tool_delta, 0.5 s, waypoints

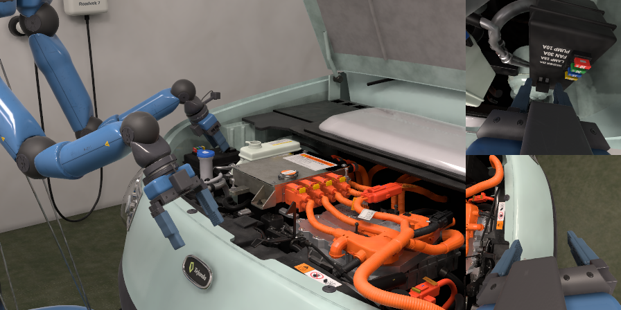R -82 505 1147, 48 82 -31, -69 13 -72, 94. L -58 579 1986, 46 84 29, -54 1 84, 46. Camera 1425, -1 30 96, 100 3 0

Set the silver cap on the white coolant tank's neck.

R500500500 L469479443504499489537
